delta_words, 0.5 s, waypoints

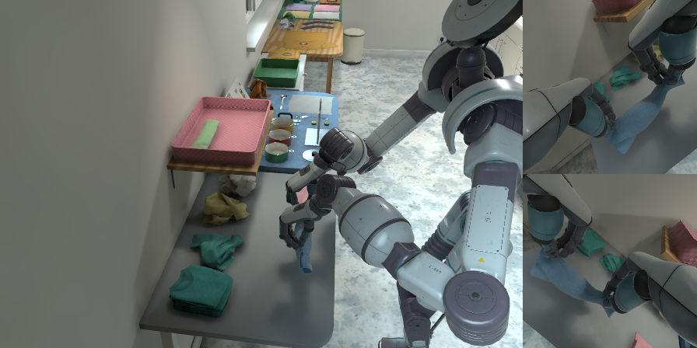R 129 924 1173, 8 100 0, -100 8 -3, 0, tips 22 46 154, 30 67 156, 6 64 155. L 104 927 1015, 7 100 -2, 95 -8 -31, 0, tips 22 -52 153, 30 -71 154, 5 -64 154. Base. Camera 1892, -1 56 83, 100 1 0

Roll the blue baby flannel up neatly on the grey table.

R left 1 down 4 tipnear 3 tipright 17t500512496i499492496m500496498 L left 1 down 5 away 2 tipnear 2 tipright 17t501493498i500505498m500502499 B500500500
